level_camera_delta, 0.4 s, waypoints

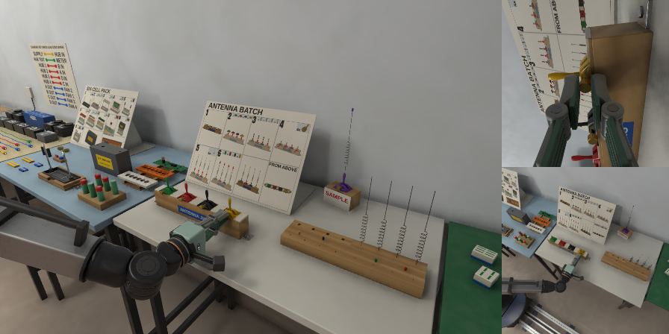R -83 416 616, 56 0 83, -6 100 4, 10. Base. Camera 476, -1 41 91, 100 2 0

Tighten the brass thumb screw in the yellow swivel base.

R500500500500500500515 B500500500
